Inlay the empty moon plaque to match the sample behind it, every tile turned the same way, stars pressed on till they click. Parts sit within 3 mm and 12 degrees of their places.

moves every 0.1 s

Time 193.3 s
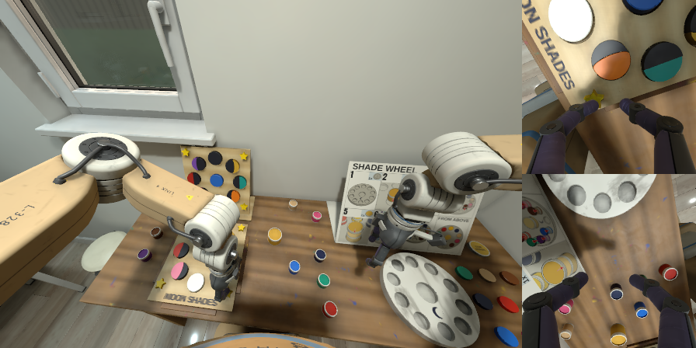C544 R574620301500600500450500414052t500465646i500534647e618529282 L477645288500600500542500591026t500522646i500479647e434549304

L499506499
L499506499
L499508499
L499508500i500499502
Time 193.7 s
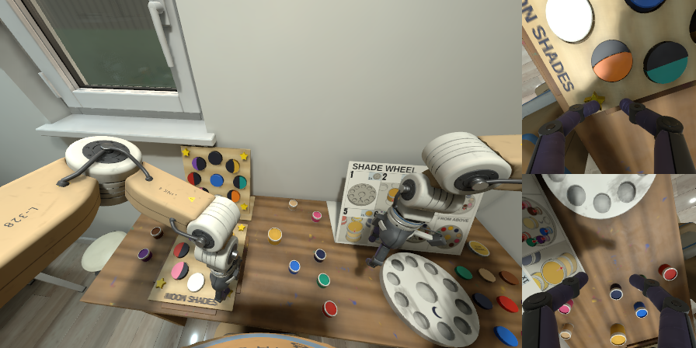C544 R574620302500600500450500414052t500465646i500534647e618529282 L477647288500600500543501590025t500522646i500480645e434551304

Li500498503
Li500497504
hold
Li500497505
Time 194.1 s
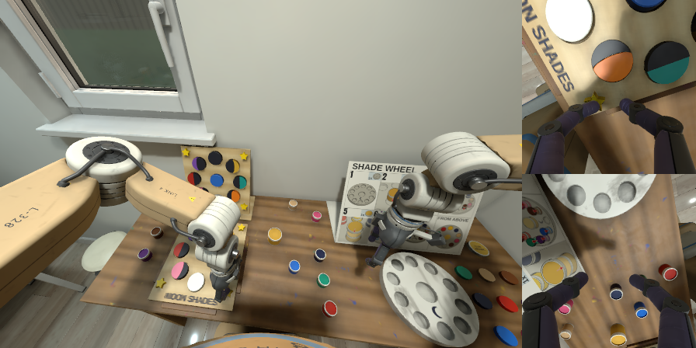C544 R574620302500600500450500414052t500465646i500534647e618529283 L477647288499600499543501590025t500522646i500480644e434551305

L499502500i500497505
L499494500i500496506
L490487500t500512500i500482504
L472483500i500483501
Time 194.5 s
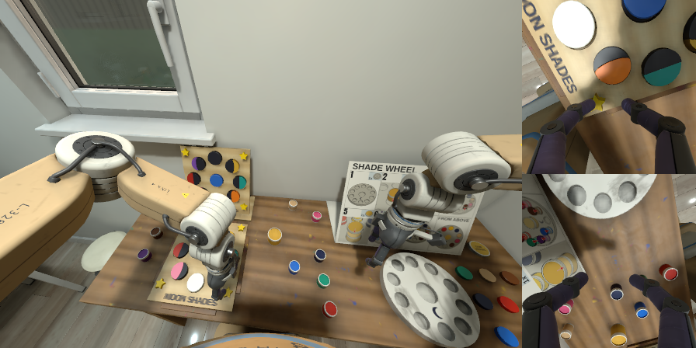C544 R574620301500600500450500414052t500465646i500534647e618529282 L475644288500600500542500591033t500524646i500474649e432548304

L455482501i500491498
L443483503i500499497e442480495
L436484503
L435483503
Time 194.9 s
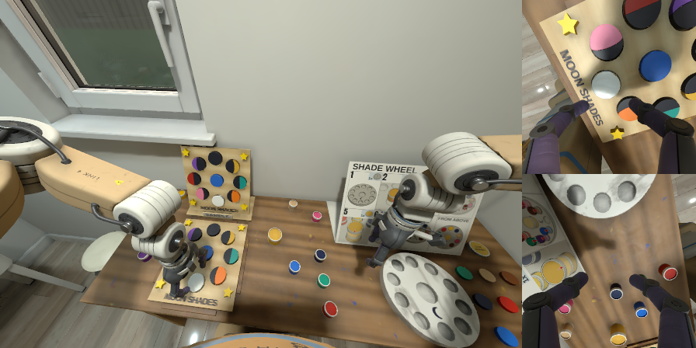C544 R574620301500600500450500414052t500465646i500534647e619529282 L449637290501600501542499591051t500534646i500466647e408541302

L436482503
L437481503
L436480503
L437478503e448485447
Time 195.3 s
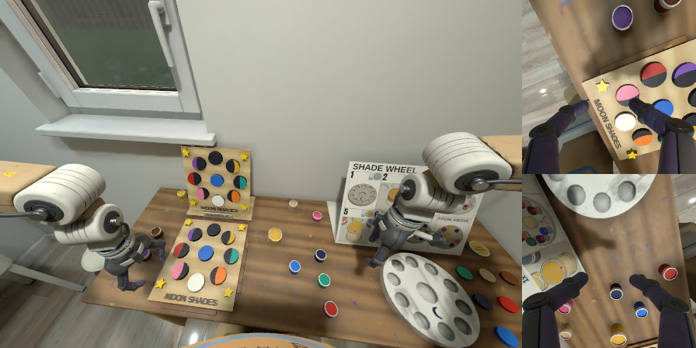C544 R575620301500600500450500414052t500465646i500534647e619529282 L424629292501600501543499591051t500534646i500466647e378534284

L443479503e461490450
L450480503
L461484501
L475489501
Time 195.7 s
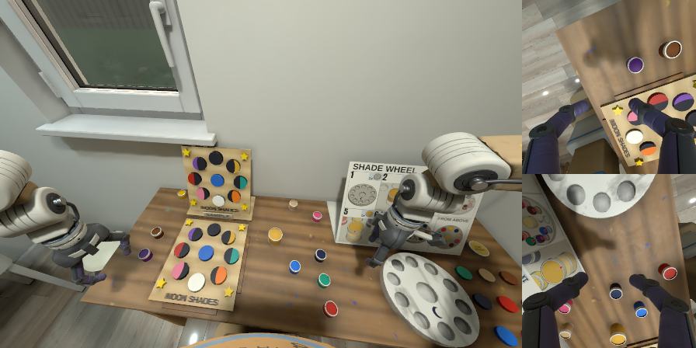C544 R575620302500600500450500414052t500465646i500534647e619529282 L403621293501600500543499591051t500534646i500466647e363533263

L487493501
L495496500
hold
hold
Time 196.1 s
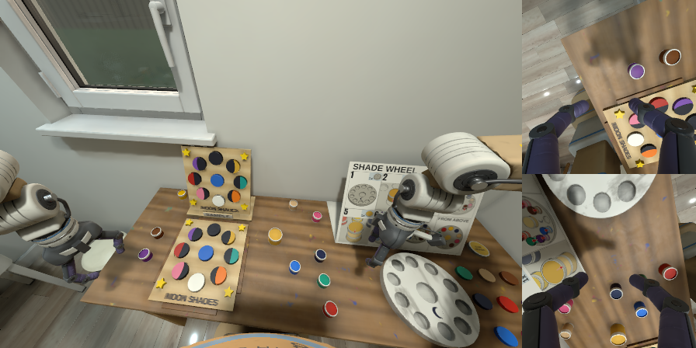C544 R575620302500600500450500414052t500465646i500534647e619529282 L399620294500600500542500591051t500534646i500466647e362533260

L501499499
hold
hold
L502499499
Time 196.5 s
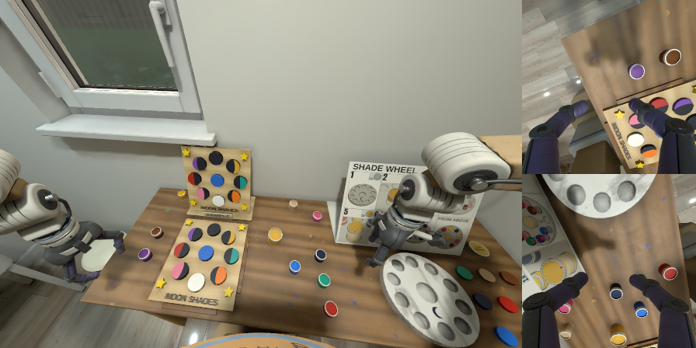C544 R575620302500600500450500414052t500465646i500534647e619529282 L399620294500600500542500591051t500534646i500466647e362533261

hold
hold
L501498499
hold
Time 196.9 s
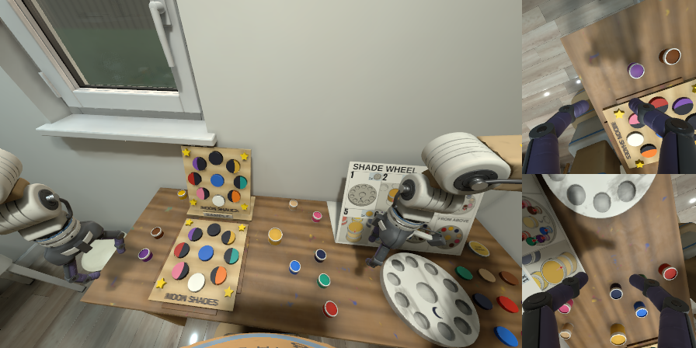C544 R575620302500600500450500414052t500465646i500534647e619529282 L400620294500600500542500591051t500534646i500466647e362533261

hold
hold
hold
hold
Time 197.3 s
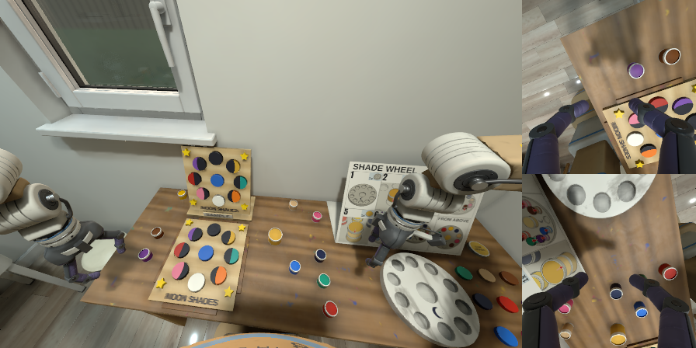C544 R575620302500600500450500414052t500465646i500534647e619529282 L400620294500600500542500591051t500534646i500466647e362533261

done
